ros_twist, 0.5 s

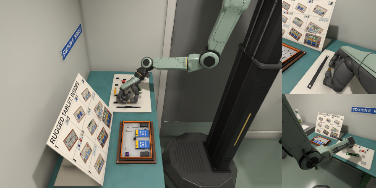R 558 14 2, -3 45 -89, 100 6 0, 8, tips 22 37 128, 24 75 131, 8 52 90, -13 48 80. Camera 526 906 761, -4 -79 -61, -100 3 3

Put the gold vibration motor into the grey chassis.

twist: {linear: {x: 0.000, y: 0.000, z: 0.000}, angular: {x: 0.00, y: 0.00, z: 0.00}}
gripper: {position: 0.000}
thumb: {thumb_x: 0.000, thumb_y: 0.011, thumb_z: 0.000}
index: {index_x: 0.002, index_y: -0.016, index_z: 0.000}
middle: {middle_x: 0.000, middle_y: 0.000, middle_z: 0.000}
ring: {ring_x: 0.000, ring_y: 0.000, ring_z: 0.000}
